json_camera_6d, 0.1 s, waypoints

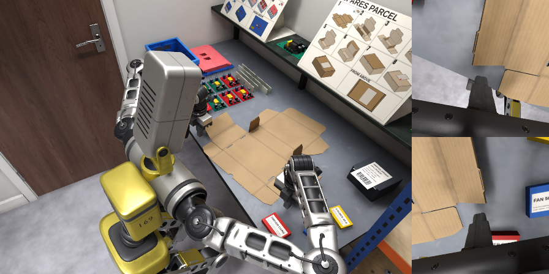R 276 228 942, 3 70 72, 65 53 -54, 0. L -25 -16 1191, 3 69 72, 65 53 -54, 0. Base. Camera 876, -3 -70 -71
{"right": {"position": [0.276, 0.228, 0.942], "rotation": [0.757, -0.485, 0.437, 0.652, 0.529, -0.542], "gripper": 0.000}, "left": {"position": [-0.025, -0.016, 1.191], "rotation": [0.760, -0.482, 0.436, 0.649, 0.534, -0.542], "gripper": 0.000}, "base": [0.000, 0.000, 0.000]}

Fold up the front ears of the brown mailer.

{"right": {"position": [0.263, 0.229, 0.974], "rotation": [0.766, -0.472, 0.436, 0.642, 0.534, -0.549], "gripper": 0.000}, "left": {"position": [-0.005, 0.013, 1.197], "rotation": [0.764, -0.475, 0.436, 0.645, 0.534, -0.547], "gripper": 0.000}, "base": [0.000, 0.000, 0.000]}
